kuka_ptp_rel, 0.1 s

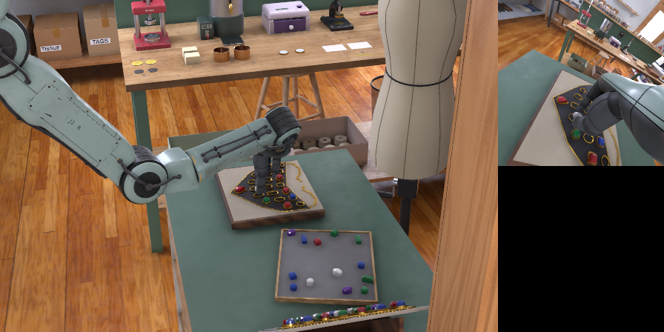R joints -6 29 71 36 -88 -59, 649 191 63, -11 5 -99, 35 94 1, 3, tips 20 39 148, 22 70 150, 8 52 84, -13 49 75. Torso joints 766. Camera 53 -1232 993, 32 81 -49, 92 -39 -3

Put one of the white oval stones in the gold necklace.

GRIP(0.0)
